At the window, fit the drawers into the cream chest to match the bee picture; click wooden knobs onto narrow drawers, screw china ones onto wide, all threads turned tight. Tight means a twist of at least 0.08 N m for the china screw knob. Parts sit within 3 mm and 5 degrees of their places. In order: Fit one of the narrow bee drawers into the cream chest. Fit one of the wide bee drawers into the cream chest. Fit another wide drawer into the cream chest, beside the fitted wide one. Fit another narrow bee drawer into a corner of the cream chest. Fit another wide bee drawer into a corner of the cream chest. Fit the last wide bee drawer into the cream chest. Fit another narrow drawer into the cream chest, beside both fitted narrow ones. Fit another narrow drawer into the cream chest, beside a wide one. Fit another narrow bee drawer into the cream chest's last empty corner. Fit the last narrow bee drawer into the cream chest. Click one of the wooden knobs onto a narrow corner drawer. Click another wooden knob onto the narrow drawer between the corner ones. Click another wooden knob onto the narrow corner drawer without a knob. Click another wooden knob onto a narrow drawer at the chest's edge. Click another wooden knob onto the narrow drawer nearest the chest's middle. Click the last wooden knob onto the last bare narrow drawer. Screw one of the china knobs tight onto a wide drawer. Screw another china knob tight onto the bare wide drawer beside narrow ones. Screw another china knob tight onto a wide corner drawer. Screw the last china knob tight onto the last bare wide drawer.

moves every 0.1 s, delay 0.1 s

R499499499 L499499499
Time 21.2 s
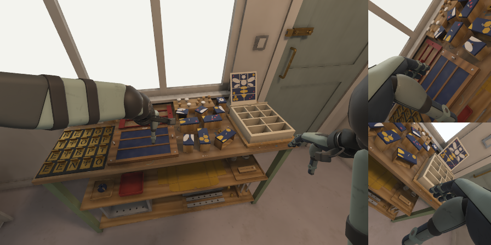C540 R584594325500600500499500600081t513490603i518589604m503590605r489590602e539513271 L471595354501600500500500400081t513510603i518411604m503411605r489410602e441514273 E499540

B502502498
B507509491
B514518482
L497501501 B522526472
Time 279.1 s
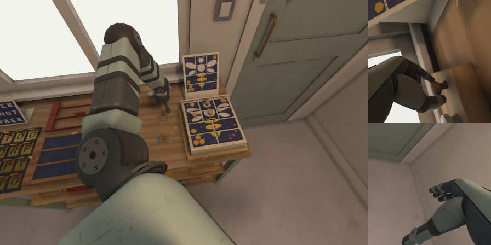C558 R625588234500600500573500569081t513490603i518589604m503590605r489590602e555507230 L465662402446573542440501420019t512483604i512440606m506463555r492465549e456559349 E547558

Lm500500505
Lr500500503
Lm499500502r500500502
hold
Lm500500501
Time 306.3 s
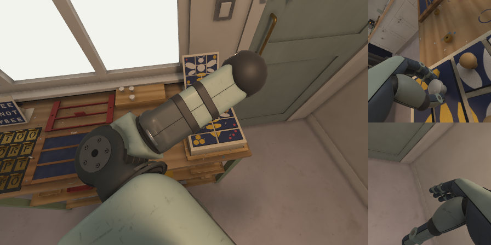C558 R625588233500600500573500569081t513490603i518589604m503590605r489590602e555507230 L516652342501600499584499554023t512479605i520443605m506443606r492464548e525554312 E547558

Lt501501500
L499500499500488500500i499499500m500499500
L498500499500467500500t500501500i500499500m500499500
L497500501500451500500t500505500i500495500m500495500r500500501
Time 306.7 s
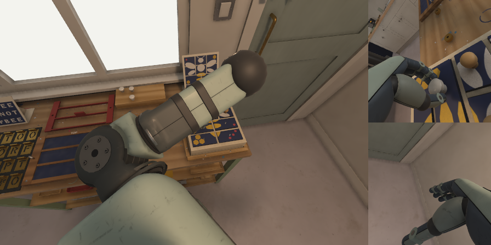C558 R625589234500600500573500569081t513490603i518589604m503590605r489590602e555507230 L516652342501600500581500559026t514480605i520441605m506441606r492464547e523553314 E547558

L497500501500446500500t500508500i500493500m500493500r500501504
L497499500500446500500r500501505
L498498499500445500500t499504500r500501505
L499499498500445500500t499501500r500501505
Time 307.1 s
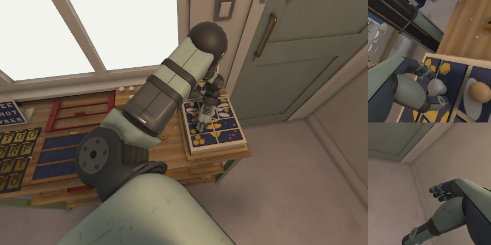C558 R625588233500600500573500569081t513490603i518589604m503590605r489590602e555507229 L516652342501600500521500598039t514486605i520435605m506435606r492465550e505549332 E547558

L500499499500446500500e453488519
L499499499500446500500
L499499499500446499500r500500501
L499499499500446499500
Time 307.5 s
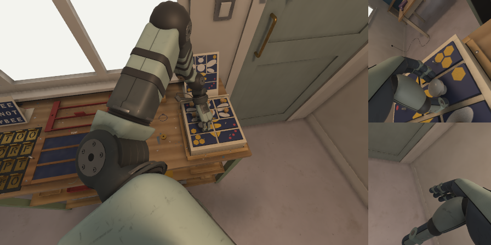C558 R625588233500600500573500569081t513490603i518589604m503590605r489590602e555507230 L516652342500600500438500578041t513488605i520434605m506434606r492466555e482543341 E547558

L499499499500446500500
L499499499500445500500
L499499499501445500500
L500499500501446500500
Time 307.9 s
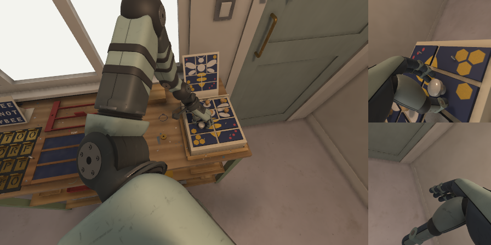C558 R625588233500600500573500569081t513490603i518589604m503590605r489590602e555507230 L517652342501600499402501521041t513488605i520434605m506434606r492466555e473540342 E547558

L500499500501448500500
L500498500501452500500e522495494
L500498499501461500500
L501498499500468500500
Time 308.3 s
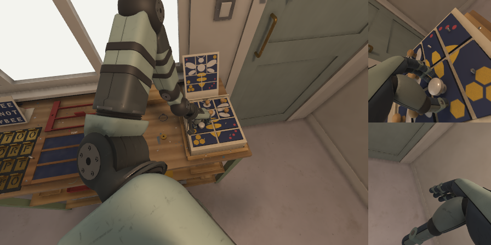C558 R625588234500600500573500569081t513490603i518589604m503590605r489590602e555507230 L516652342501600499418500443041t513488605i520434605m506434606r492466555e479537340 E547558

L500499499500471500500
L501499499500472500500
L501499499500472500500
L500499499501471500500
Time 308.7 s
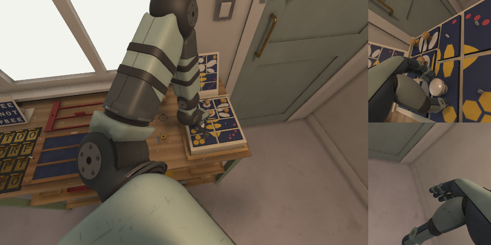C558 R625589234500600500573500569081t513490603i518589604m503590605r489590602e555507230 L516652342501600499443499418041t513488605i520434605m506434606r492466555e493535333 E547558

L500498500501470500500
L500499500500464500500
L499499501500455500500
L499499500501449500500
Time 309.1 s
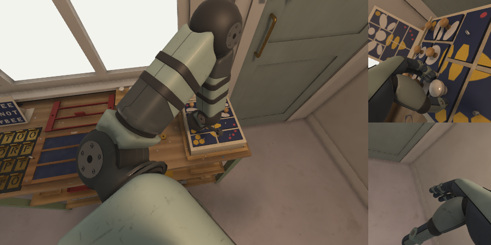C558 R625589234500600500573500569081t513490603i518589604m503590605r489590602e555507230 L516652342501600499483499401041t513488605i520434605m506434606r492466555e510537321 E547558

L499499500501447500500
L499500500500446500500
L499500499500445500500
L498500499500459500500
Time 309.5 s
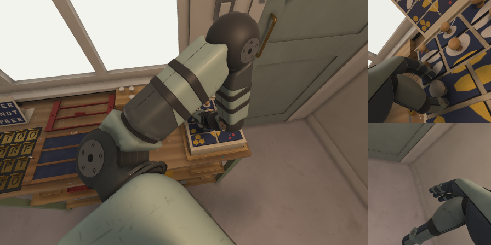C558 R625589234500600500573500569081t513490603i518589604m503590605r489590602e555507230 L516651343501600500555499416041t513488605i520434605m506434606r492466555e516540317 E547558

L498499499500480500500
L498499499499495500500
L499499499
L499500499500500500500t500499500m499502500
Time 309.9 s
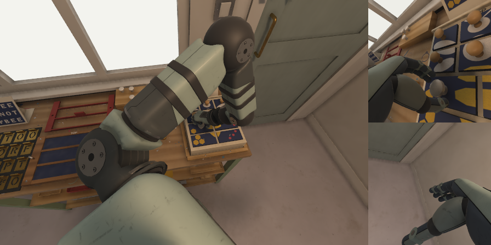C558 R625589233500600500573500569081t513490603i518589604m503590605r489590602e555507230 L516651342501600500582499442041t513488605i520434605m506434606r492466555e515542319 E547558

L499500500t500495500i500504500m499505500
L499501500t500492500i500508500m500506500
Lt500494500i500505500m500506500
Lt500494500i500506500m500506500
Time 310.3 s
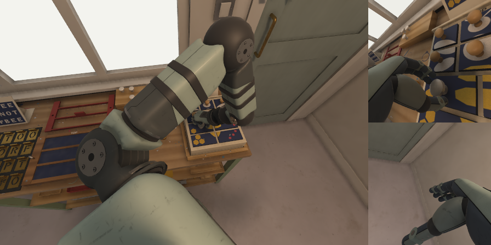C558 R625589234500600500573500569081t513490603i518589604m503590605r489590602e555507230 L516652342501600500582499442033t513484605i520438606m505438606r492466555e515542319 E547558

L499500500500501500500t500498499i500502500m500502499
Lt501489497i499506499m500506498r500500499
L499500500500513500500t501483495i499508498m500508497r500500497
L499500500500533500500t501485496i499507498
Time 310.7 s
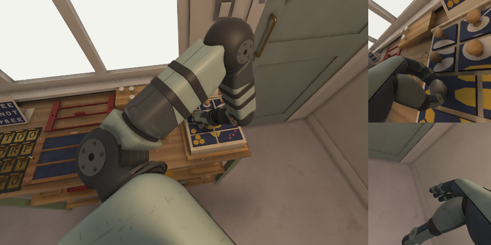C558 R625589234500600500573500569081t513490603i518589604m503590605r489590602e555507230 L516652342501600500581499442024t513479604i520442605m505442605r492466555e515542319 E547558

L499500499500548500500t501484495i499508498m500508497
L499500499500552499500r500500498
L499500499500552499500t501482495i499508498m500508497r500500498
L499501500500552500500t501481494i499509497m499509496r500500498
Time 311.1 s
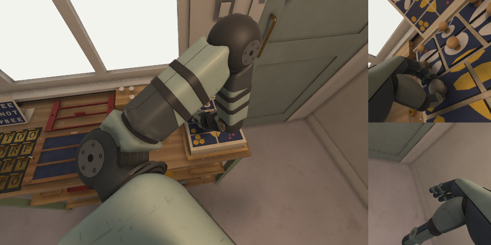C558 R625589234500600500573500569081t513490603i518589604m503590605r489590602e555507230 L516652343501600499536499407022t513478604i520443605m505443605r492466552e516539316 E547558

L499501500500551500500t502480493m499510496r500500498
L498501500500548499500t501481494m500509497r500500498
L498501500499541498500t501482494r500499498
L498501500499537498500
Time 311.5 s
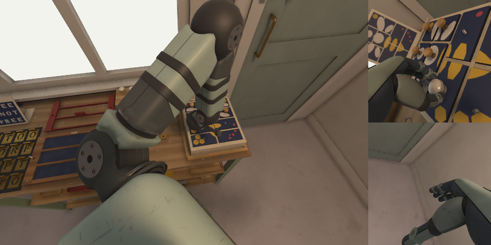C558 R625589234500600500573500569081t513490603i518589604m503590605r489590602e555507230 L516652342500600499464499407021t513477604i520443605m505443605r492466549e506536325 E547558

L499501500499538498500
L498501500500546501500i499508498r500499499
L498502500502553501500
L499501500501555500500
